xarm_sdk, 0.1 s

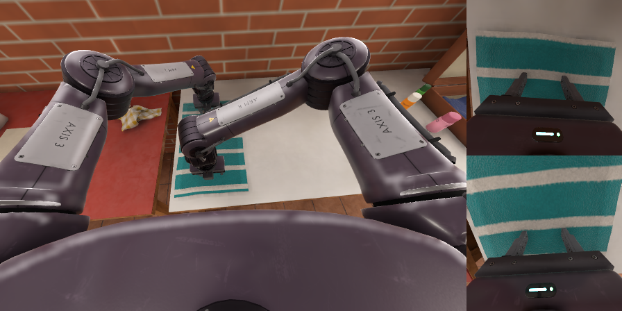R 361 74 19, 14 1 -99, 5 -100 0, 70. L 693 92 18, 32 2 -95, 4 -100 0, 70. Base. Camera 122 -2 586, 48 -2 -88, -4 -100 0
right.set_servo_cartesian([361.3, 74.0, 18.7, -180.0, -8.2, 2.8])
right.set_gripper_position(539)
left.set_servo_cartesian([692.8, 91.7, 18.3, -179.9, -19.0, 2.4])
left.set_gripper_position(544)
base.move(0.0, 0.0, 0.0)

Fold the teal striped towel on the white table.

right.set_servo_cartesian([361.5, 74.0, 18.7, -180.0, -8.1, 2.8])
right.set_gripper_position(543)
left.set_servo_cartesian([692.4, 91.9, 17.3, -179.9, -18.9, 2.3])
left.set_gripper_position(513)
base.move(0.0, -0.1, 0.0)
